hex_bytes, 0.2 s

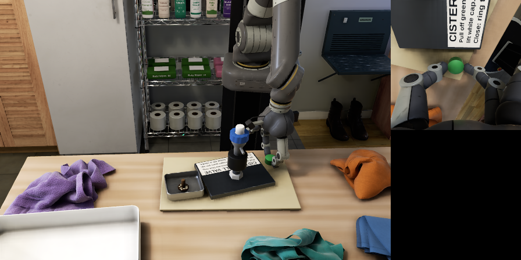R 243 712 957, -1 100 4, -29 -4 96, 32, tips 0 -29 176, 30 125 157, 0 26 178, -30 124 157. Camera 749, 0 54 84, 100 -1 0

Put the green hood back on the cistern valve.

7FF8007F3800800800E818008F779A8007AC8408006997498007AC847
